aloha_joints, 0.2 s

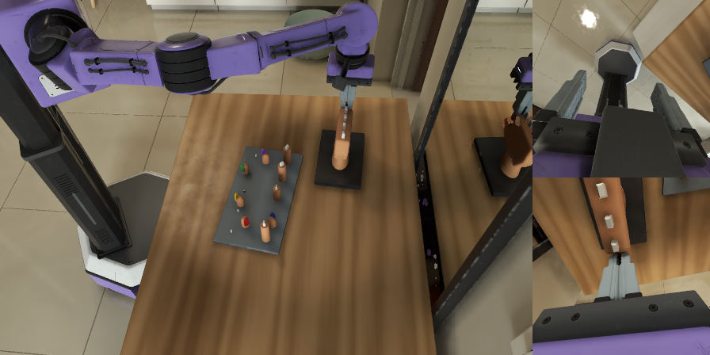R joints 108 48 59 58 79 98 100, 610 -443 982, 1 0 -100, -82 57 -1, 4. L joints 152 14 58 90 1 -104 88, 420 28 1210, 0 0 -100, 0 -100 0, 94. Torso joints 755. Base. Camera 179 -1066 1716, 19 56 -81, 91 -40 -6
[2.646, 0.252, 1.013, 1.573, 0.022, -1.816, 1.539, 1.00, 1.890, 0.839, 1.032, 1.007, 1.383, 1.717, 1.739, 0.04, 0.755, 0.000, 0.000, 0.000]

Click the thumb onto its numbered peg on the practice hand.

[2.636, 0.241, 1.012, 1.553, 0.026, -1.825, 1.537, 1.00, 1.860, 0.825, 1.032, 0.981, 1.396, 1.708, 1.729, 0.00, 0.753, 0.000, 0.000, 0.000]
